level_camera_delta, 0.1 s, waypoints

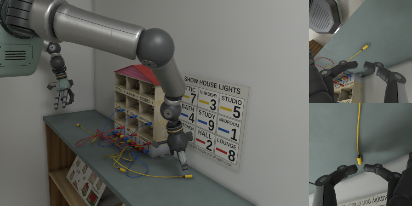R 128 494 970, 26 96 5, -11 -3 99, 12, tips 0 -15 129, 23 102 129, 0 14 130, -23 101 131. L -454 411 1492, 26 97 -5, 17 1 99, 12, tips 0 16 129, 23 -102 129, 0 -14 131, -23 -103 129. Base. Camera 542, 1 25 97, 100 -4 0

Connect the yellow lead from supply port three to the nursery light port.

R503505498500500500501t500500500i500500500m500500500r500501499 L500500500500499500501t500500500i500500500m500500500r500502501 B500500500
